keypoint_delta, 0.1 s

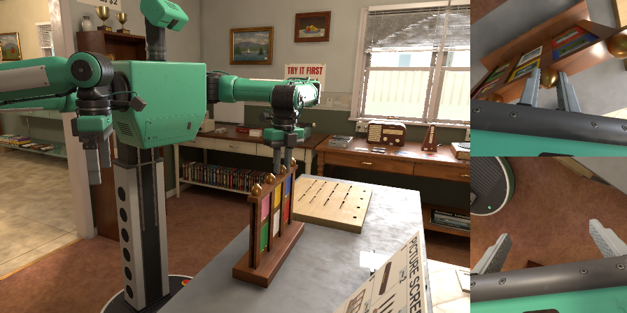R -289 207 671, 0 100 0, 20 0 -98, 110. L 142 276 921, 0 100 0, 90 0 43, 24. Base. Camera 527, 0 25 97, 100 -1 0

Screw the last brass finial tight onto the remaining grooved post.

R500500500 L500500500479500490521500512 B500500500
